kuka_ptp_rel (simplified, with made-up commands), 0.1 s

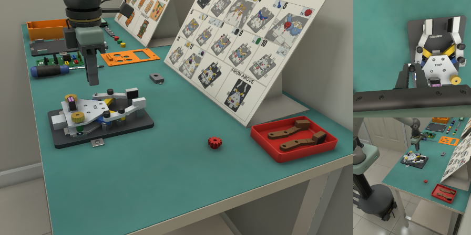R joints -20 32 11 97 -7 52 33, 517 249 76, 0 1 -100, 0 -100 -1, 13. Torso joints 489. Camera 410 -401 363, 38 77 -52, 90 -43 3

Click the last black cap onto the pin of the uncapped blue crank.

PTP_REL {A1 0.40, A2 -0.39, A3 -0.01, A4 0.52, A5 0.09, A6 -0.16, A7 -0.42}
GRIP(0.0)
